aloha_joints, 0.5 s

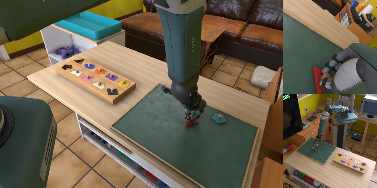R joints 67 64 99 -19 0, 299 -525 34, 0 0 -100, 38 -92 0, 9, tips 15 35 124, 24 58 125, 6 59 125. Torso joints 729. Base. Camera -133 -208 559, 74 -18 -64, -20 -98 5
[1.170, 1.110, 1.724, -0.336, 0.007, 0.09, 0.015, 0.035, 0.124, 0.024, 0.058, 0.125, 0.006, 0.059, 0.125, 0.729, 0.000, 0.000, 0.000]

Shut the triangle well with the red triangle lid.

[1.159, 1.108, 1.730, -0.355, -0.172, 0.00, 0.015, 0.039, 0.123, 0.023, 0.057, 0.125, 0.006, 0.056, 0.124, 0.729, 0.000, 0.000, 0.000]
